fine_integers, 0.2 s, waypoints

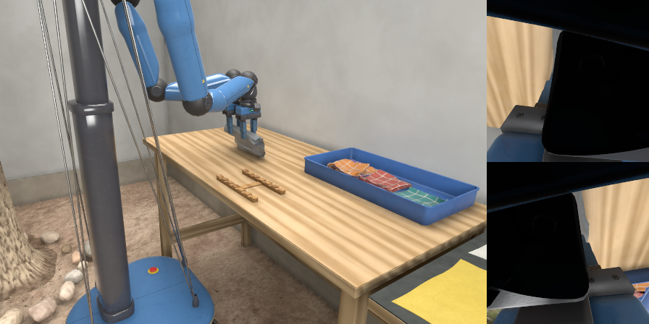R 473 -35 103, 4 0 -100, 100 -1 4, 38. L 474 75 102, 4 1 -100, -100 1 -4, 38. Base. Camera -331 -1233 478, 52 79 -32, 84 -54 1
47332,-3505,10301,22106,21952,418,3807,47417,7487,10208,-21901,22077,-360,3780,0,0,0

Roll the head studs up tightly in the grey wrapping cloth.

47485,-3538,11369,22102,21937,529,3281,47563,7462,11174,-21853,22027,-516,3192,-5,-2,-1
